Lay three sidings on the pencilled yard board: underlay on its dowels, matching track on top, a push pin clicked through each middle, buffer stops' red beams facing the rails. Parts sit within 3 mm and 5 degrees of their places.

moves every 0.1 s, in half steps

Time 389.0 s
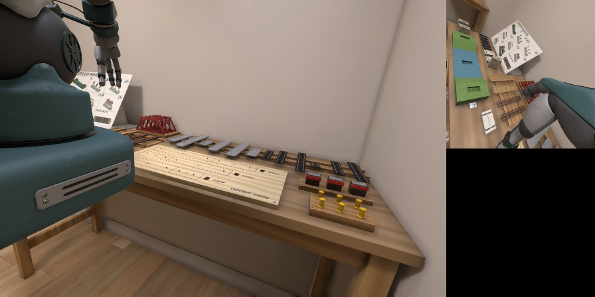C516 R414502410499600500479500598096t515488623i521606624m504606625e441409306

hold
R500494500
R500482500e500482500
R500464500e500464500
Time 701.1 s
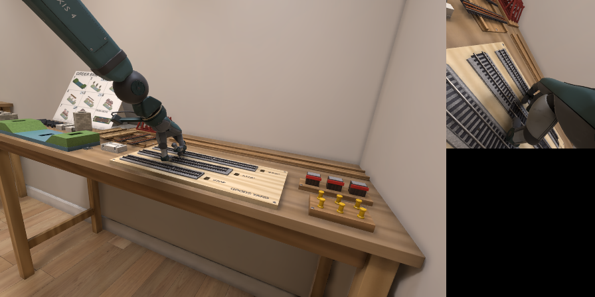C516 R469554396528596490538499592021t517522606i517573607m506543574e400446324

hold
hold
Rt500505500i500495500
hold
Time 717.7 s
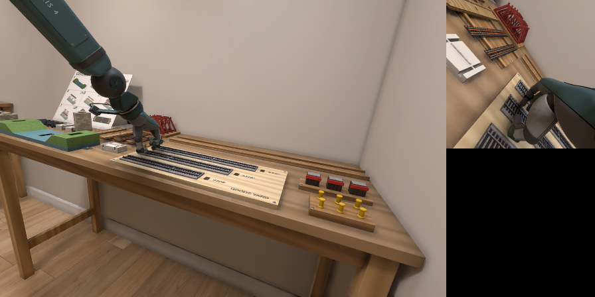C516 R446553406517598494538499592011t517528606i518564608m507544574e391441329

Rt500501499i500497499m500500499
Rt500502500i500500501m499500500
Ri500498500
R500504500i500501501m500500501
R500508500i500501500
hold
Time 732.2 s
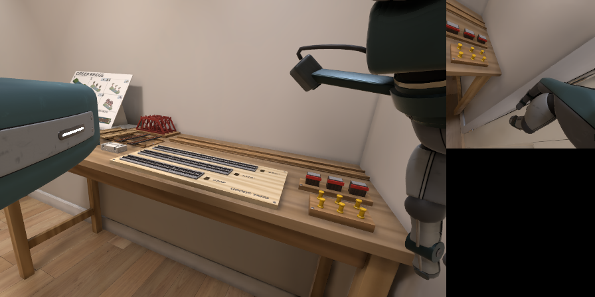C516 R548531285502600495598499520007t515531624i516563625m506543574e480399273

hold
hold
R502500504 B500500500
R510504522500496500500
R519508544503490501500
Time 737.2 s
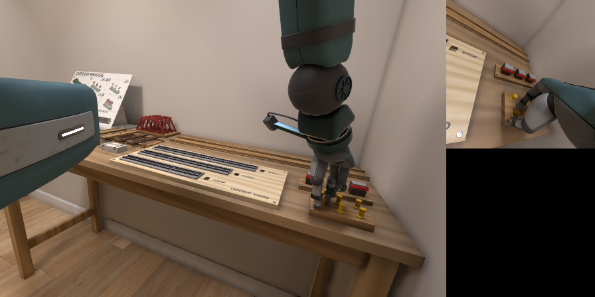C516 R554549341500600500585500553007t515531624i516563625m506543574e497418301

hold
hold
Rt500504500i500496500
hold
Rt500504500i500496500
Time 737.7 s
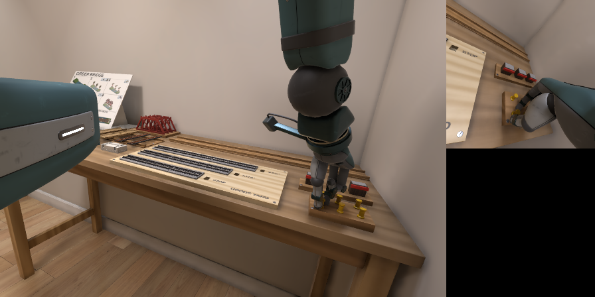C516 R554550341500600500585500553003t515534624i516560625m506543574e497419302

Rt500504500i500496500
Rt500504500i500496500
Ri500496500
Rt500499500i500499500
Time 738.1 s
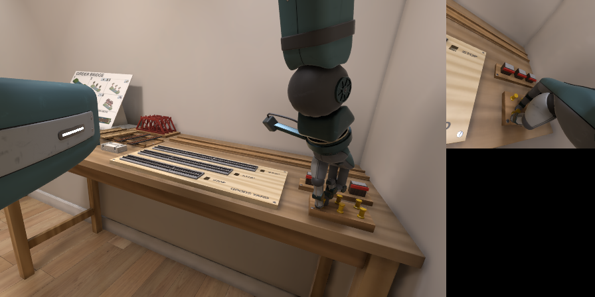C516 R554550341500600500585500553000t515536625i516557626m506543574e497419302

Rt500505498i501495498m500500499
Rt501510496i502490496m501500497
Rt501513495i502488495
Rm500500497
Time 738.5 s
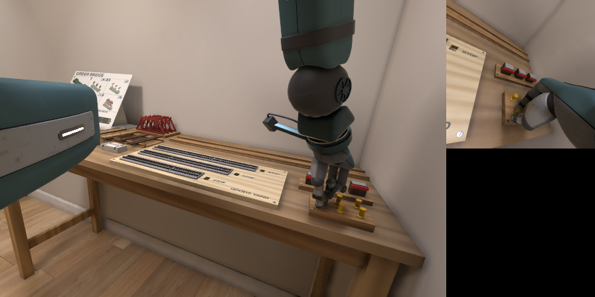C516 R554550341500600500585500553000t515537624i516555625m507543571e497419302

Rm500500497
Rm500500497
Rm500500497
hold
Rm500500497
R500492500
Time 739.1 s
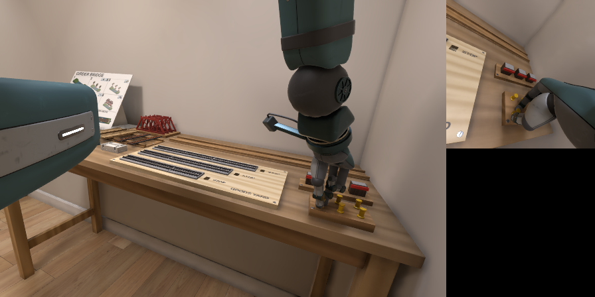C516 R554550341500600500585500553000t515538623i516555625m506544567e497419302

R500484500
R500474500m500500497
R497468503500498500500
R488458516500496500500
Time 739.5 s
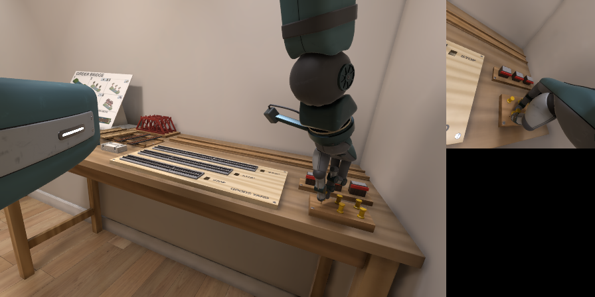C516 R554545341500600500585500553000t515538623i516555625m507544564e495415300

R477454534500490500500t502511496m500501499
R461468558500484500500
R447486576500480500500
R439498584500478500500
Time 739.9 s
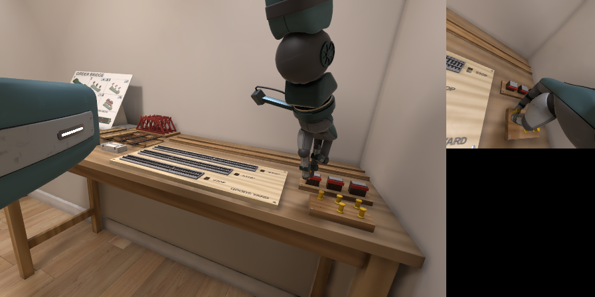C516 R547538352500600500579500561000t515538623i516555625m507545563e488412302

R434500585500478500500
R430500581501478501500
R426498579501478501500
R422498575500478500500
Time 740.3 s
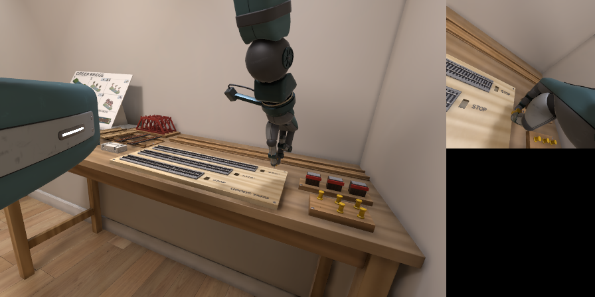C516 R533538368500600500568500573000t515538623i516555625m507545563e483412309

R419500572500478500500
R417500569500478500500
R414500566501478501500
R411500560501478501500
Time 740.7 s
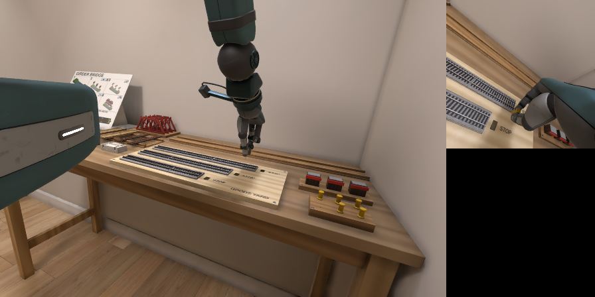C516 R517538382500600500556500583000t515538623i516555625m507545563e476413315

R409500557500478500500
R407498556500478500500
R406498551501478501500
R405498547501478501500
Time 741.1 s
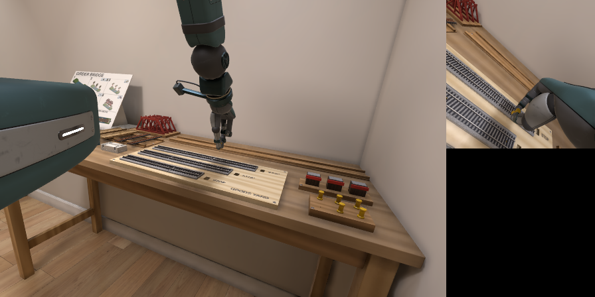C516 R499538393500600500542500591000t515538623i516555625m507545563e468413320

R402498544501478501500
R399498538501478501500
R397500535500478500500
R398500531500478500500
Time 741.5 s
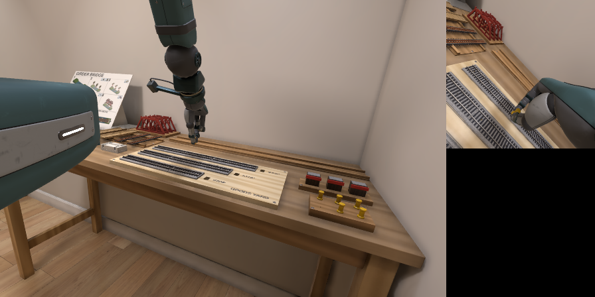C516 R479538401501600500527500596000t515538623i516555625m507545563e460413324

R397500527501480501500
R399502523501480501500
R406506519500482500500
R434518511500488500500
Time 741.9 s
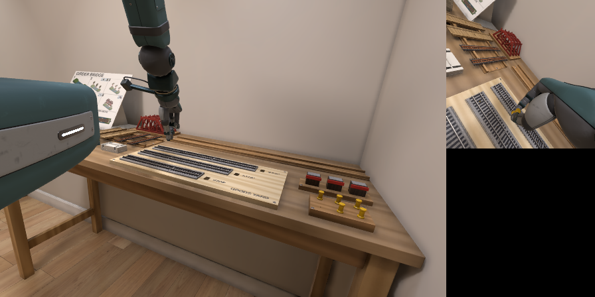C516 R459539406500600500513500599000t515538623i516555625m507545563e452414326

R466530504500494500500
R487530501
R494522500
R497512500
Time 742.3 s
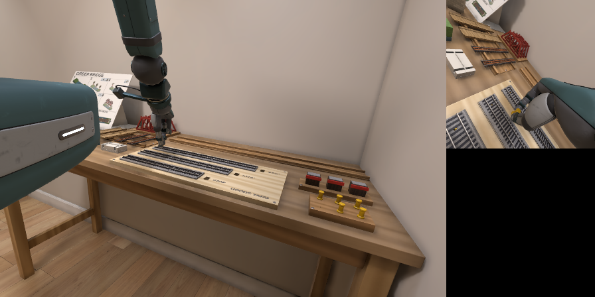C516 R455544407500600500510500599000t515538623i516555625m507545563e450417330

R500504500500500500500
R500500500
hold
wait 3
R499502499503500500500
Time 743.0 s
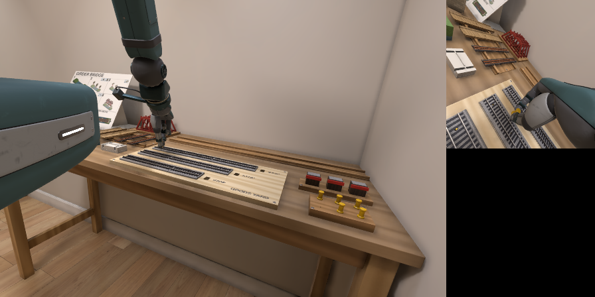C516 R455545407500600500510500599000t515538623i516555625m507545563e450418330

R497502497
R494504497503500500500
R494502497504500502500
R494504497504502502500
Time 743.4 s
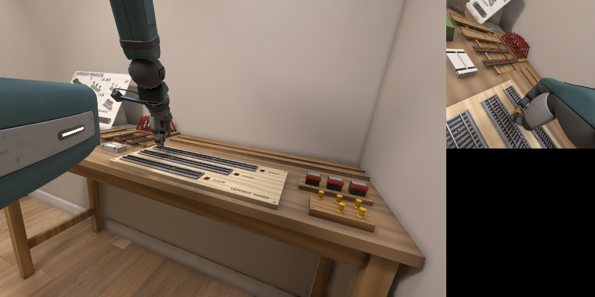C516 R454545406500600503510497599000t515538623i516555625m507545563e450418330

R494504497504500502500
R494504497506500500500
R493504495506500500500
hold
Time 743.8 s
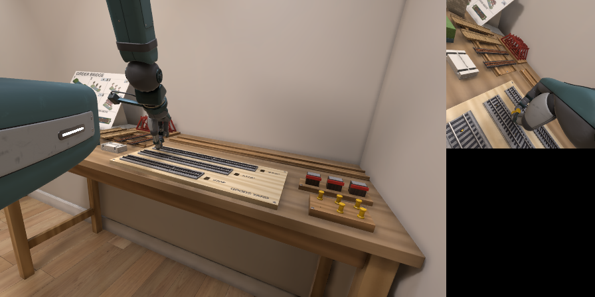C516 R453546406499600506511494599000t515538623i516555625m507545563e450418331

R496502498503500500500
R497502500
R499504499
R500510500
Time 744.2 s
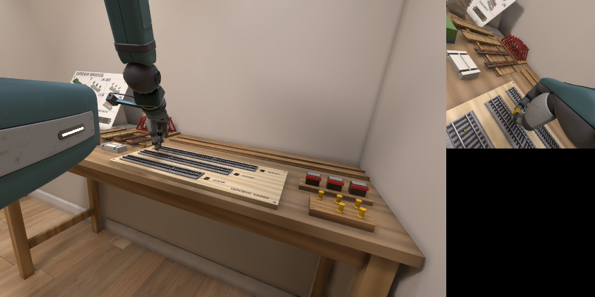C516 R452546406499600507511493599000t515538623i516555625m507545563e449419331

R500516500
R500520497
R500524497
hold
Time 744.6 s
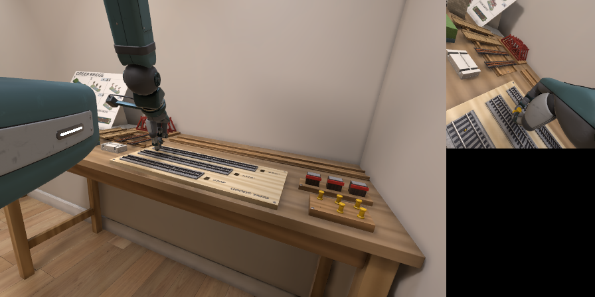C516 R452547406499600508511492599000t515539623i516556625m507545563e450419332

hold
R500516500t501504500i501494499
R501510499t501503500i501495499m500500502
R501508499m500499503
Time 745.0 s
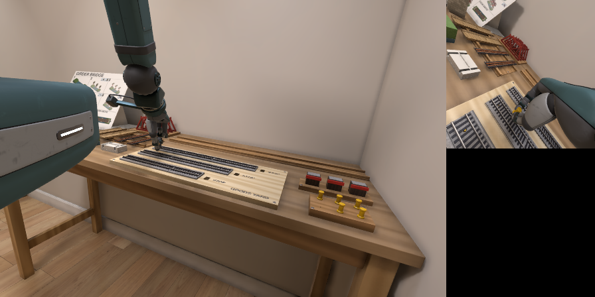C516 R452547406499600508511492599000t515539623i516557625m507545563e450419332

hold
R499510499t500504499m500499503
hold
hold
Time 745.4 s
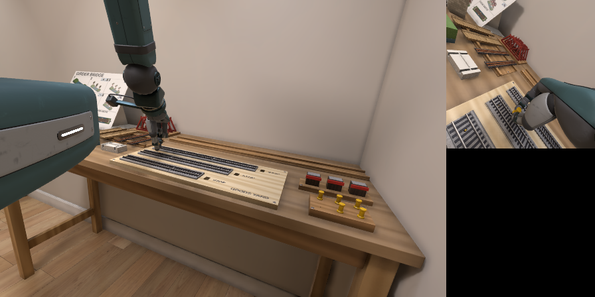C516 R452547406499600508511492599000t515538623i516557625m507543567e449419331

hold
R501506499
R501502499
R500496500t501505499i501493498
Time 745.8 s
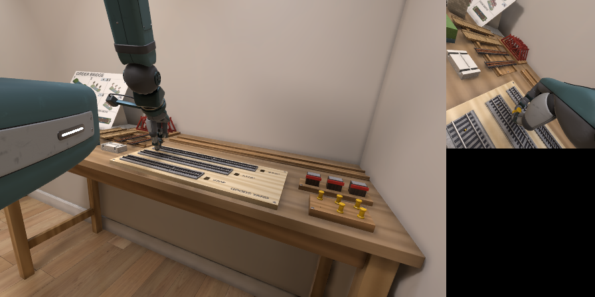C516 R452547406499600508511493599000t515538623i516557625m507543567e450419331

R503490500497500500500t501506498i501492497m500501499
R506488500492498500500t501508498i501491497
R508488500487498498500t501510497i501490496m500501498
R507492499489498500500i502490496m500500498
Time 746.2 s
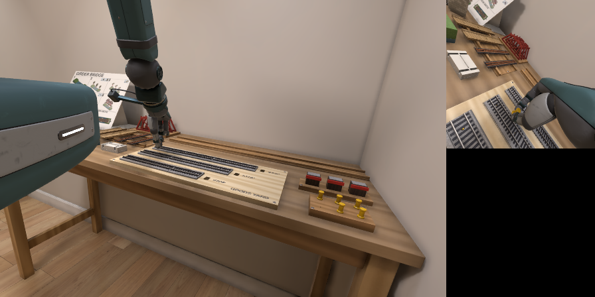C516 R453545406500600502510498599000t515538624i516556625m507544566e450417330

Rt501512496i502489496m500500498
Rm500500498
R500500500
hold
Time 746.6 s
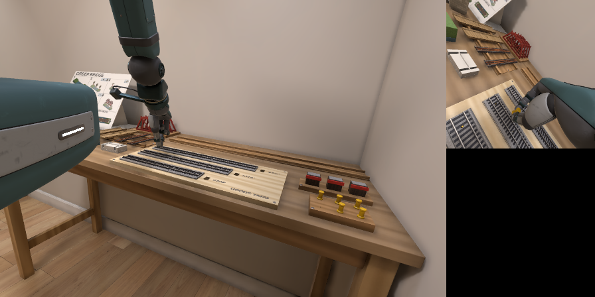C516 R453544405500600500510500600000t515539624i516556625m507545564e450417330

hold
hold
R499502499503500500500
R497504497504502502500
R496506496
